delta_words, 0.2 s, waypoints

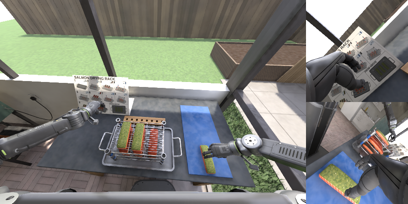R 323 618 145, -6 100 3, -100 -6 3, 64, tips 13 1 105, 20 77 105, 6 78 106, -9 34 55, -18 33 50. L -331 527 398, 1 92 39, -14 39 -91, 27, tips 12 -20 104, 20 -59 105, 6 -59 106, -8 -33 55, -18 -32 50. Base. Head 0 49. Camera 701, 0 75 66, 100 0 0

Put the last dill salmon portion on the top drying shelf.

R right 1 down 2 near 1 tipaway 0 close 1t500500500i500500500m500500500r500500500l500500500 L right 0 close 1t500500500r500500499l500500499 B500500500
